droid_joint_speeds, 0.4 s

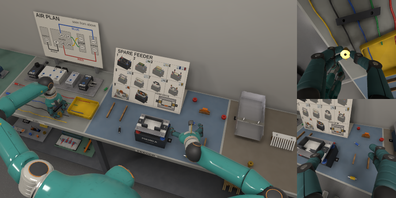R joints 85 87 -80 137 -144 47 -13, 489 -193 1042, 76 30 -57, 36 -93 0, 113, tips 0 -66 145, 12 64 147, -12 64 146. L joints 75 87 -79 82 -79 74 -19, 458 503 912, -1 0 -100, 87 -49 -1, 15, tips 0 16 145, 12 -16 147, -12 -16 147. Torso joints 481. Base. Camera -178 -278 2054, 59 23 -77, 33 -94 -3

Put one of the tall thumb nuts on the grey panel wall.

[0.00, 0.00, 0.00, 0.00, 0.00, 0.00, 0.00, 0.11, 0.000, 0.000, 0.000, 0.000, 0.000, 0.000, 0.000, 0.000, 0.000, 0.03, 0.02, 0.02, 0.00, 0.01, 0.05, 0.00, 1.00, 0.000, 0.000, 0.000, 0.000, 0.000, 0.000, 0.000, 0.000, 0.000, 0.000, 0.000, 0.000, 0.000]
